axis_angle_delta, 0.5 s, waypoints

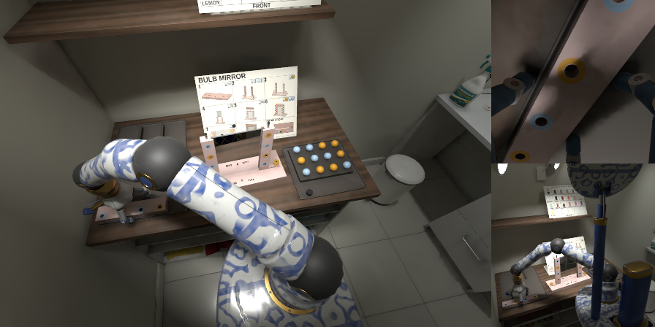R 393 492 28, 9 1 -100, 100 0 9, 93, tips 0 -55 147, 47 27 147, -47 28 146. Base. Head -10 55. Camera 11 139 755, 56 -10 -82, -17 -99 0

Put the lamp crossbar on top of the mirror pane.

position: 0.0 0.0 -0.1; gripper: 6.9; thumb: 0.0 1.2 0.0; index: -1.0 -0.6 0.0; middle: 1.0 -0.6 0.0
base: 0.0 0.0 0.0
head: 0.1 0.0
